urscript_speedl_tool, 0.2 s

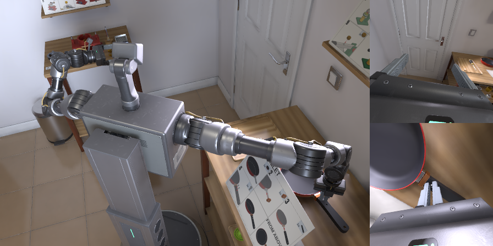R 498 1237 728, 0 100 0, 95 0 -31, 7. L -410 921 1427, 92 15 35, 34 12 -93, 110. Base. Camera 2162, -5 71 70, 100 7 0

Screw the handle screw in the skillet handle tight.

speedl(in_tool([0.003, 0.001, 0.000, 0.00, 0.00, 2.07]), a=5) # right
rq_move(254) # right
speedl(in_tool([0.000, 0.000, 0.000, 0.00, 0.00, 0.00]), a=5) # left
rq_move(0) # left
set_base([0.000, 0.000, 0.00])
